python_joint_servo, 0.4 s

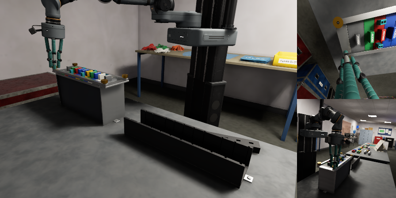R joints 6 1 74 36 -23 74 92, 764 -96 211, 12 -5 -99, -87 48 -13, 25. Torso joints 887. Base. Camera 668 967 408, -34 -87 -36, -93 36 2
arm.servo_j([0.107, 0.016, 1.286, 0.635, -0.401, 1.292, 1.603])
arm.gripper.move(0.025)
torso.move(0.887)
base.move(0.000, 0.000, 0.000)

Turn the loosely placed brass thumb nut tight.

arm.servo_j([-0.020, 0.183, 1.299, 0.606, -0.397, 1.307, 2.451])
arm.gripper.move(0.021)
